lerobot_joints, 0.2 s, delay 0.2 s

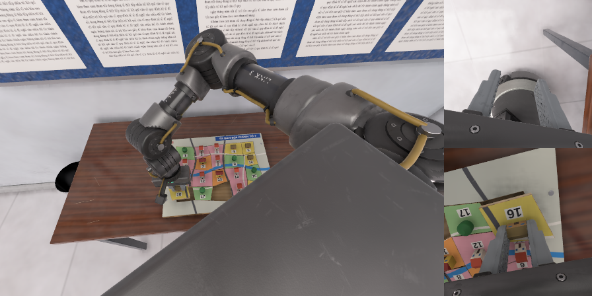R joints 83 5 -116 108 -67 -15 42, 392 -60 838, 0 0 -100, 52 86 0, 23. L joints 89 72 -114 107 -66 -7 -20, 395 503 879, 0 -1 -100, 60 -80 0, 44. Torso joints 790. Base. Head -37 57. Camera 106 -42 1472, 43 -32 -84, -60 -80 0
{"right_j1.pos": 83.3, "right_j2.pos": 5.3, "right_j3.pos": -115.5, "right_j4.pos": 108.1, "right_j5.pos": -66.9, "right_j6.pos": -14.5, "right_j7.pos": 42.5, "right_grip.pos": 21, "left_j1.pos": 89.5, "left_j2.pos": 72.3, "left_j3.pos": -114.2, "left_j4.pos": 106.8, "left_j5.pos": -66.1, "left_j6.pos": -6.8, "left_j7.pos": -20.4, "left_grip.pos": 40, "t1.pos": 789.6, "forward.pos": 0.0, "left.pos": 0.0, "turn_left.pos": 0.0, "pan.pos": -36.7, "tilt.pos": 57.3}

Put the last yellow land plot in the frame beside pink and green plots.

{"right_j1.pos": 79.9, "right_j2.pos": 6.8, "right_j3.pos": -116.0, "right_j4.pos": 106.5, "right_j5.pos": -66.5, "right_j6.pos": -17.3, "right_j7.pos": 39.5, "right_grip.pos": 14, "left_j1.pos": 89.6, "left_j2.pos": 72.3, "left_j3.pos": -114.2, "left_j4.pos": 107.0, "left_j5.pos": -66.3, "left_j6.pos": -6.8, "left_j7.pos": -20.3, "left_grip.pos": 40, "t1.pos": 788.9, "forward.pos": 0.0, "left.pos": 0.0, "turn_left.pos": 0.0, "pan.pos": -36.6, "tilt.pos": 57.3}
